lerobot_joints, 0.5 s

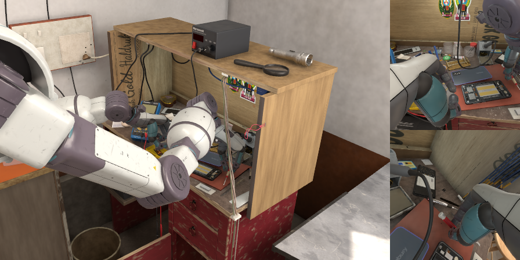R joints 60 2 -45 62 -6 -105 96, 805 -47 804, -5 -3 -100, 41 -91 0, 0, tips 21 43 153, 24 70 155, 9 56 79. L joints 27 34 -27 112 18 -61 69, 675 155 846, 19 -47 -86, -93 -36 -1, 0, tips 24 -45 133, 27 -72 136, 9 -54 92. Torso joints 528. Base. Camera -74 -853 1592, 58 66 -47, 76 -65 3
{"right_j1.pos": 60.0, "right_j2.pos": 1.6, "right_j3.pos": -44.5, "right_j4.pos": 62.4, "right_j5.pos": -6.4, "right_j6.pos": -105.4, "right_j7.pos": 95.6, "right_grip.pos": 0, "right_thumb_x.pos": 21.4, "right_thumb_y.pos": 43.0, "right_thumb_z.pos": 153.3, "right_index_x.pos": 24.4, "right_index_y.pos": 69.6, "right_index_z.pos": 154.9, "right_middle_x.pos": 8.8, "right_middle_y.pos": 55.7, "right_middle_z.pos": 78.7, "left_j1.pos": 27.5, "left_j2.pos": 34.3, "left_j3.pos": -27.1, "left_j4.pos": 111.9, "left_j5.pos": 18.3, "left_j6.pos": -60.7, "left_j7.pos": 69.1, "left_grip.pos": 0, "left_thumb_x.pos": 23.9, "left_thumb_y.pos": -45.1, "left_thumb_z.pos": 132.9, "left_index_x.pos": 26.9, "left_index_y.pos": -71.8, "left_index_z.pos": 135.7, "left_middle_x.pos": 8.7, "left_middle_y.pos": -54.1, "left_middle_z.pos": 92.5, "t1.pos": 527.6, "forward.pos": 0.0, "left.pos": 0.0, "turn_left.pos": 0.0}

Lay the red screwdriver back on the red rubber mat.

{"right_j1.pos": 60.6, "right_j2.pos": 0.0, "right_j3.pos": -43.8, "right_j4.pos": 57.5, "right_j5.pos": -7.0, "right_j6.pos": -103.2, "right_j7.pos": 97.8, "right_grip.pos": 0, "right_thumb_x.pos": 22.2, "right_thumb_y.pos": 49.1, "right_thumb_z.pos": 151.8, "right_index_x.pos": 25.5, "right_index_y.pos": 62.3, "right_index_z.pos": 152.3, "right_middle_x.pos": 8.8, "right_middle_y.pos": 55.7, "right_middle_z.pos": 78.7, "left_j1.pos": 27.5, "left_j2.pos": 34.3, "left_j3.pos": -27.1, "left_j4.pos": 111.9, "left_j5.pos": 18.4, "left_j6.pos": -60.6, "left_j7.pos": 69.1, "left_grip.pos": 0, "left_thumb_x.pos": 23.6, "left_thumb_y.pos": -44.7, "left_thumb_z.pos": 133.1, "left_index_x.pos": 26.7, "left_index_y.pos": -72.1, "left_index_z.pos": 135.6, "left_middle_x.pos": 8.7, "left_middle_y.pos": -54.1, "left_middle_z.pos": 92.6, "t1.pos": 527.6, "forward.pos": 0.1, "left.pos": 0.0, "turn_left.pos": 0.0}
